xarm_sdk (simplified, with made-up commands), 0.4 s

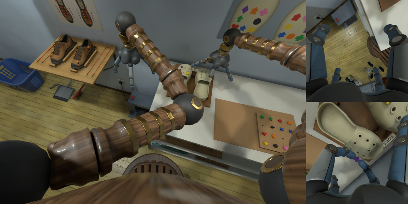R 752 -384 125, -1 0 -100, 91 -42 -1, 20, tips 0 -20 163, 141 0 162, 0 20 163, -135 0 167. L 634 127 258, 0 0 -100, 0 -100 0, 195, tips 0 110 179, 110 0 179, 0 -110 179, -110 0 179. Base. Camera 104 -1 856, 48 2 -88, 4 -100 0
right.set_servo_cartesian([751.7, -384.4, 124.8, -179.5, 0.0, 64.9])
right.set_gripper_position(88)
right.move_thumb(0.0, -19.5, 163.0)
right.move_index(140.9, 0.2, 162.2)
right.move_middle(0.2, 20.3, 162.8)
right.move_ring(-134.9, 0.0, 166.8)
left.set_servo_cartesian([634.1, 127.2, 257.5, 179.9, 0.1, -0.1])
left.set_gripper_position(850)
left.move_thumb(0.0, 109.7, 178.9)
left.move_index(109.8, 0.0, 178.8)
left.move_middle(0.0, -109.8, 178.8)
left.move_ring(-109.8, 0.0, 178.8)
base.move(0.0, 0.0, 0.0)

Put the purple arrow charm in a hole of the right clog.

right.set_servo_cartesian([755.4, -381.2, 121.9, -179.8, -0.2, 63.4])
right.set_gripper_position(77)
right.move_thumb(0.0, -18.4, 162.1)
right.move_index(140.8, 0.2, 162.4)
right.move_middle(0.2, 19.0, 162.2)
right.move_ring(-140.3, 0.0, 161.7)
left.set_servo_cartesian([633.6, 126.6, 257.8, 179.9, 0.0, -0.1])
